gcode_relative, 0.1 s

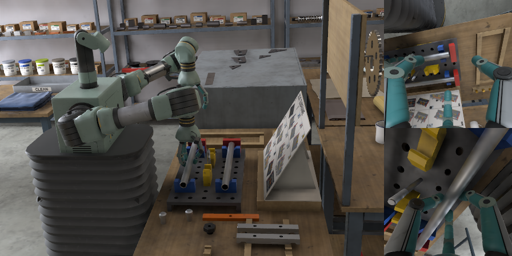R 365 64 98, 0 0 -100, -100 0 0, 36, tips 0 -18 149, 25 16 147, -24 17 146. L 352 252 261, 0 0 -100, -34 94 0, 103, tips 0 60 147, 52 -30 146, -51 -30 147. Base. Camera 659 -1591 867, -15 92 -35, 99 14 -7

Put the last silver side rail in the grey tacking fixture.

T1 G91 G1 X-0.1 Y0.5 Z-2.2 A0.0 B0.0 C0.0 S21.3
T2 G91 G1 X0.0 Y0.0 Z0.0 A0.0 B0.0 C0.0 S103.4
